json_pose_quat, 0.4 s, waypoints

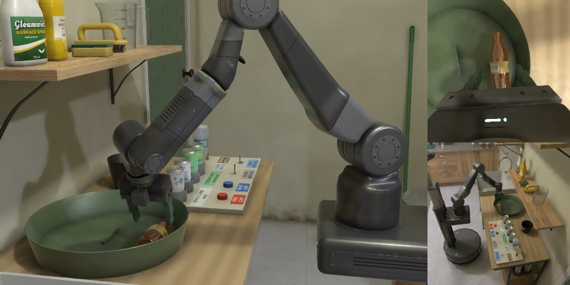R 557 100 86, -1 -39 -92, -100 4 0, 74. Base. Camera 189 1131 538, 20 -95 -24, -98 -21 -1
{"arm": {"position": [0.557, 0.100, 0.086], "rotation": [0.141, 0.679, -0.707, 0.137], "gripper": 0.074}, "base": [0.000, 0.000, 0.000]}

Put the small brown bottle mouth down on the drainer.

{"arm": {"position": [0.555, 0.089, 0.026], "rotation": [0.143, 0.680, -0.707, 0.132]}}
